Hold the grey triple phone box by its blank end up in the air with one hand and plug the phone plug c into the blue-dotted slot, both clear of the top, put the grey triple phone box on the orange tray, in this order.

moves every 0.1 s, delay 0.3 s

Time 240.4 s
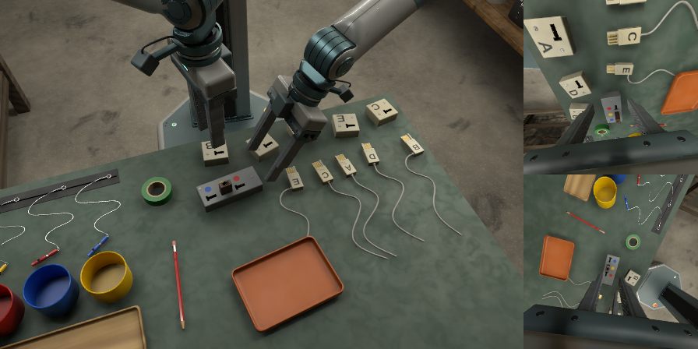C554 R477647375500600500446500584037e402576415 L497682386455587479543500410078e588598455

L488523495
L491517497
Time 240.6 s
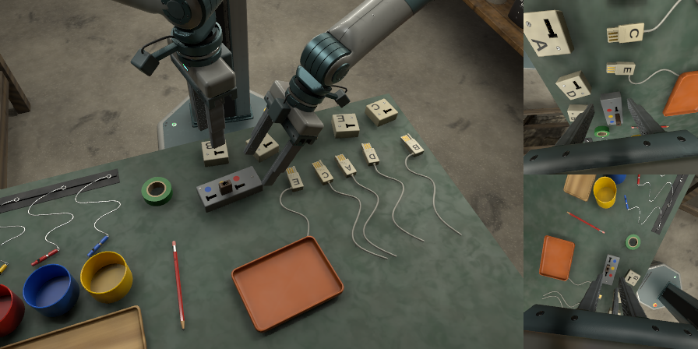C554 R477647375500600500446500584037e402576415 L496686385455587479543500410078e585599453

L494511498
hold
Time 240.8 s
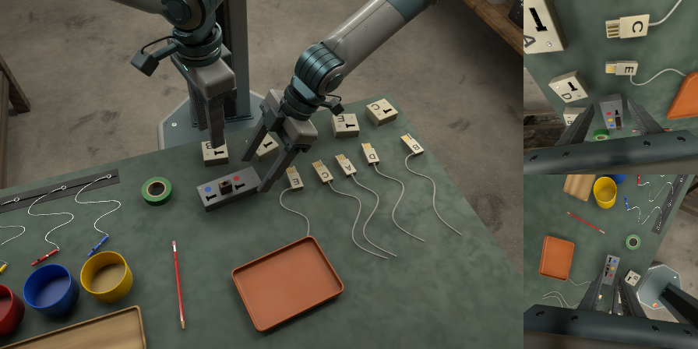C554 R477647375500600500446500584037e402576415 L493690383455587479543500410078e583601451

L498501500
hold
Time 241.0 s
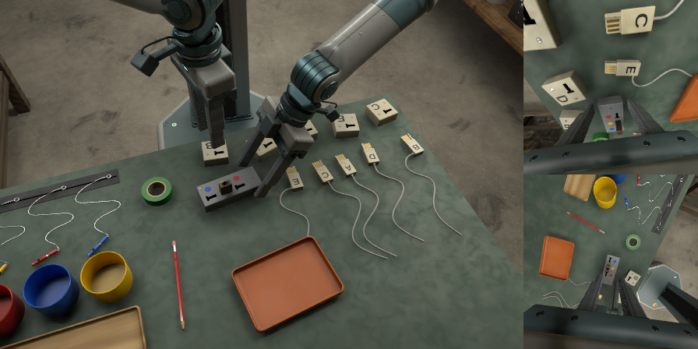C554 R477647375500600500446500584037e402576415 L492692383455587479543500410078e582603451

L499499501500500500460
L499499501500500500460
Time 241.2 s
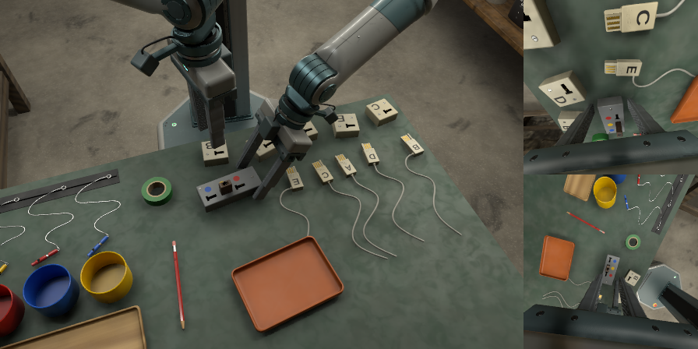C554 R477647375500600500446500584037e402576415 L492693383455587479543500410078e582603450

L500499501500500500460
L500499501500500500490
